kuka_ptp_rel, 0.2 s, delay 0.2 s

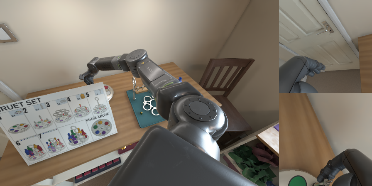R joints 84 36 -105 49 93 -33 6, 681 -333 59, 2 -2 -100, 99 16 1, 3, tips 16 37 124, 24 54 125, 7 56 125, -11 43 56, -22 42 51. L joints 97 29 -45 79 55 -109 33, 567 210 458, 0 0 -100, -100 0 0, 96, tips 15 12 123, 21 -106 124, 4 -106 125, -13 -107 122, -28 -104 102. Torso joints 314. Base. Head -54 46. Camera 54 -66 605, 39 -56 -73, -81 -59 2

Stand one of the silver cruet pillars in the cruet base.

R: PTP_REL {A1 -0.12, A2 -0.01, A3 0.27, A4 -0.20, A5 0.37, A6 -0.08, A7 -0.73}
R: GRIP(0.0)
